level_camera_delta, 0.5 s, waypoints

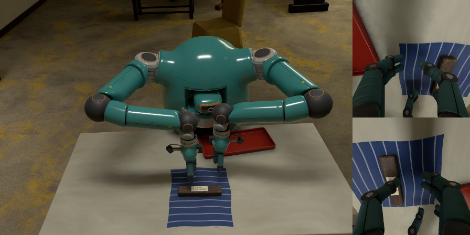R 4 867 903, 2 100 0, 5 0 100, 42, tips 0 -30 145, 12 29 146, -12 29 146. L 111 869 946, -5 100 1, -5 1 -100, 30, tips 0 24 145, 12 -23 146, -12 -23 146. Base. Camera 1721, -3 56 83, 100 6 0

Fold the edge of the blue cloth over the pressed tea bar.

R473531550500500497483t500512498i500491499m500491499 L484531501500500500500t500500499i500499500m500499500 B500500500
